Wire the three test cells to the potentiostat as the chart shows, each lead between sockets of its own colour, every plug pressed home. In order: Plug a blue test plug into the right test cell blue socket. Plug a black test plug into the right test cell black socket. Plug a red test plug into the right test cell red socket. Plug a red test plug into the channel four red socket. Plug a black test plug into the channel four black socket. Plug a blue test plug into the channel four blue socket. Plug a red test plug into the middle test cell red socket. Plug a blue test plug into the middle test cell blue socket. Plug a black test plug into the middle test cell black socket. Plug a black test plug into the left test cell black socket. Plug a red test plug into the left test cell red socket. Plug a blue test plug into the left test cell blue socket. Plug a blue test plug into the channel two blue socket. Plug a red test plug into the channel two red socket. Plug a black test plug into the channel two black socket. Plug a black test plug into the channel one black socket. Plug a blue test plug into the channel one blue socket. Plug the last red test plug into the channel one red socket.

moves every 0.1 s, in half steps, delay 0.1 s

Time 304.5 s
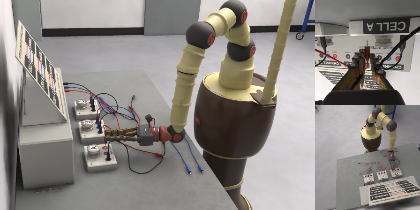C529 R466709558401507490510502401011e551601581

R499508502
R499506502499500502500
R501506502
R503506503
R501506502
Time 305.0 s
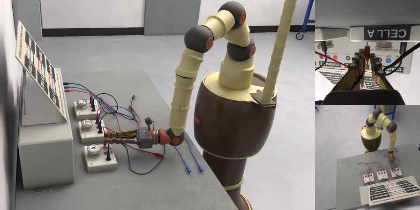C529 R466712559401506490510503401011e550605580

R501506502
R501508502
R501510502
R501512502
R503512503
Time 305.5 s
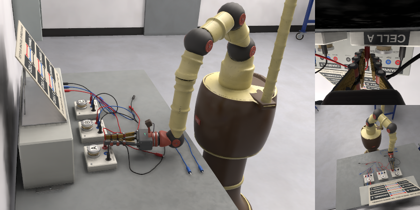C529 R466714558401505491510503401011e549607580

R503514503
R503516503
R503520503
R503518503
R503520503
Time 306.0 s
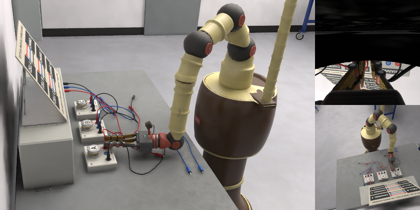C529 R466715558400504491509503400011e549610579

R503524505
R501498502501500498500
R503494503501500496500
hold
hold
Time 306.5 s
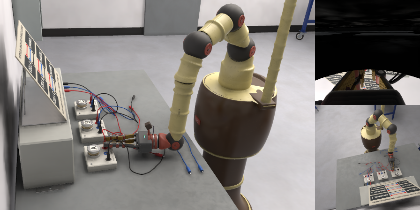C529 R466716558400504491509504400011e549610579

hold
hold
R503494503
hold
hold
hold
R503494503500500500512
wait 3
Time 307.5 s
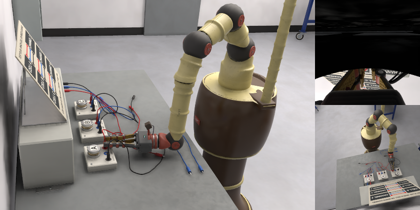C529 R466716558401504491509503400012e549610579

hold
hold
R499498502
hold
hold
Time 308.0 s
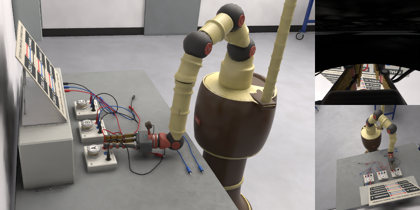C529 R466716558401504491509503400023e549610579

hold
R523488506501498498507
R545476508499498496500
R558458507494506490500
R560442508490516485500
R554424508483526477500
